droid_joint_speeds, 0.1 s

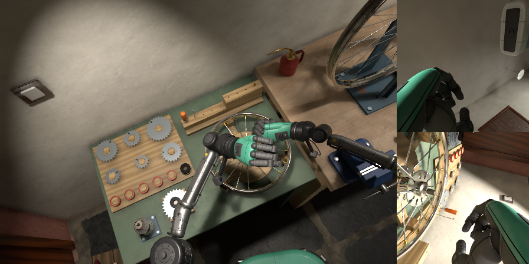R joints 87 27 -97 73 -44 19 57, 652 34 211, 81 30 -49, -35 94 0, 6, tips 18 31 107, 18 62 108, 6 44 74, -10 40 66, -21 39 59. L joints 76 36 -71 75 21 89 68, 424 45 470, -38 -92 4, 33 -18 -93, 6, tips 18 -32 106, 18 -62 108, 6 -43 74, -10 -40 66, -21 -39 60. Torso joints 330. Base. Camera 235 209 1181, 41 4 -91, -15 -98 -11

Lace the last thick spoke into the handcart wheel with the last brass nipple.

[0.02, 0.08, -0.01, 0.11, -0.01, -0.03, 0.01, 0.93, 0.000, 0.000, 0.000, 0.000, 0.000, 0.000, 0.000, 0.000, 0.000, 0.000, 0.000, 0.000, 0.000, 0.000, 0.000, 0.01, 0.02, 0.00, 0.09, -0.01, -0.07, -0.02, 0.93, 0.000, 0.000, 0.000, 0.000, 0.000, 0.000, 0.000, 0.000, 0.000, 0.000, 0.000, 0.000, 0.000, 0.000, 0.000, 0.000, 0.135, 0.017, 0.26]
